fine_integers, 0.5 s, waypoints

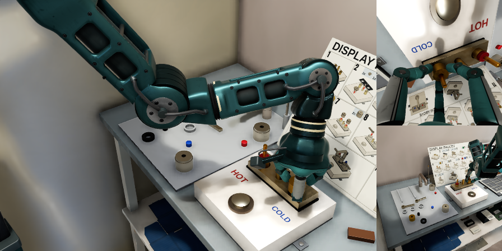R 425 -283 88, 21 14 -97, 82 52 25, 34, tips 0 -24 151, 22 13 152, -23 13 153. Base. Camera -131 -602 693, 52 61 -59, 74 -67 -4
42540,-28263,8824,14421,26365,3385,3384,0,-2380,15110,2183,1260,15227,-2309,1333,15333,0,0,0

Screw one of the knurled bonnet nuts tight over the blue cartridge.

42925,-28678,8845,1667,30969,3957,3094,0,-2305,15213,2326,1285,15231,-1873,1070,15237,1,0,-3
